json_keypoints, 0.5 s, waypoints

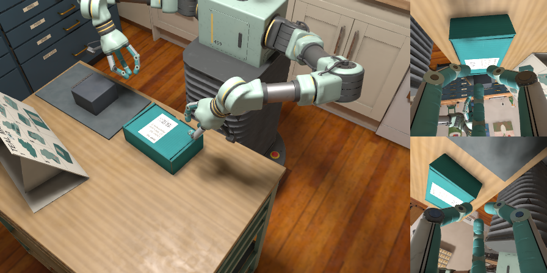R 422 -193 171, 5 50 -87, -100 -5 -8, 23, tips 0 -20 146, 17 9 147, -17 10 147. L 494 135 177, 2 -58 -82, 93 32 -20, 30, tips 0 23 146, 20 -11 147, -20 -11 147. Base. Camera 1082 609 1031, -51 -38 -77, -58 81 -1
{"right": {"points": [416.2, -252.4, 275.0, 443.6, -191.7, 172.8, 400.5, -193.7, 169.2], "thumb": [0.0, -19.8, 146.4], "index": [17.1, 9.4, 146.9], "middle": [-16.9, 9.9, 146.8]}, "left": {"points": [491.3, 204.3, 274.8, 517.1, 142.8, 172.0, 471.1, 127.0, 181.8], "thumb": [0.0, 22.9, 146.5], "index": [19.9, -11.3, 146.8], "middle": [-19.7, -11.1, 146.6]}, "base": [0.0, 0.0, 0.000]}

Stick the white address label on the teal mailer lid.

{"right": {"points": [415.7, -251.5, 274.6, 443.0, -190.7, 172.4, 399.9, -192.8, 168.9], "thumb": [0.0, -20.2, 146.5], "index": [16.9, 8.8, 146.7], "middle": [-16.9, 9.8, 146.8]}, "left": {"points": [491.6, 205.9, 274.5, 517.6, 144.4, 171.7, 471.2, 128.5, 181.7], "thumb": [0.0, 23.8, 146.3], "index": [20.3, -11.0, 147.0], "middle": [-19.8, -11.4, 146.9]}}
